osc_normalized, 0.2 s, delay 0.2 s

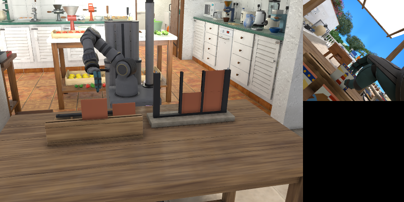R 486 -165 966, 62 4 -78, 78 6 62, 26, tips 13 20 104, 20 58 106, 6 59 106. Base. Camera 1632 -156 1339, -92 18 -36, 19 98 1

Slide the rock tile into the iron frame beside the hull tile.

[0.010, -0.025, -0.065, -0.008, 0.204, -0.015, 0.33, 0.000, 0.000, 0.000, 0.000, 0.000, 0.000, 0.000, 0.000, 0.000, 0.000, 0.000, 0.000]
